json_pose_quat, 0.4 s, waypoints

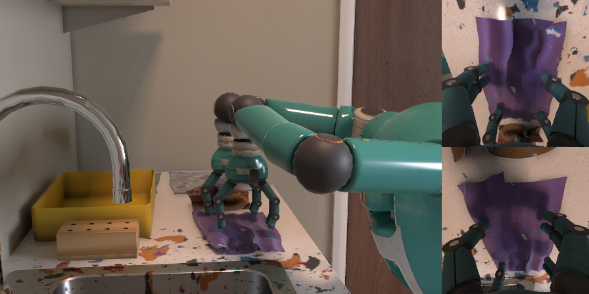R 482 -56 36, -1 0 -100, -100 -1 1, 88, tips 0 -53 146, 12 52 147, -12 52 146. L 464 56 41, 0 0 -100, 100 0 0, 88, tips 0 53 146, 12 -52 147, -12 -52 146. Base. Camera 637 1159 412, -11 -98 -18, -99 11 -1
{"right": {"position": [0.482, -0.056, 0.036], "rotation": [0.004, 0.710, -0.704, -0.003], "gripper": 0.088, "thumb": [0.000, -0.053, 0.146], "index": [0.012, 0.052, 0.147], "middle": [-0.012, 0.052, 0.146]}, "left": {"position": [0.464, 0.056, 0.041], "rotation": [0.002, 0.708, 0.706, 0.000], "gripper": 0.088, "thumb": [0.000, 0.053, 0.146], "index": [0.012, -0.052, 0.147], "middle": [-0.012, -0.052, 0.146]}, "base": [0.000, 0.000, 0.000]}

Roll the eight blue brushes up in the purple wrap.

{"right": {"position": [0.482, -0.056, 0.035], "middle": [-0.012, 0.051, 0.147]}, "left": {"position": [0.464, 0.055, 0.039], "thumb": [0.000, 0.054, 0.146], "index": [0.012, -0.052, 0.146]}}
